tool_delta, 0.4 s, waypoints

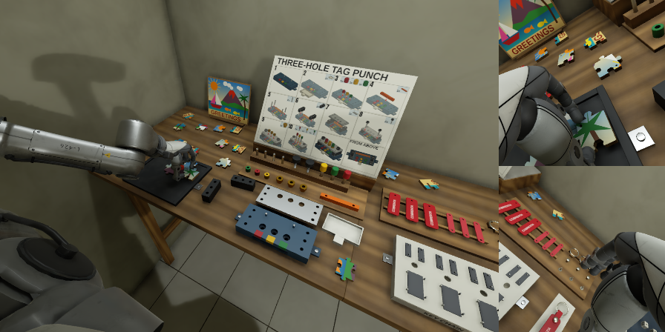R 577 334 94, 0 100 0, 34 0 94, 104, tips 9 -10 133, 25 112 135, 7 113 135, -11 113 131. L -209 518 547, 9 100 -4, -40 0 -92, 21, tips 15 -24 122, 17 -74 124, 7 -49 68, -11 -46 61. Base. Head 28 42. Camera 1384, 0 67 74, 100 0 0

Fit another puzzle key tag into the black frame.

R500500500500500500500 L500500504500500500485t501489497i502511496m500500500r500500500 B500500500
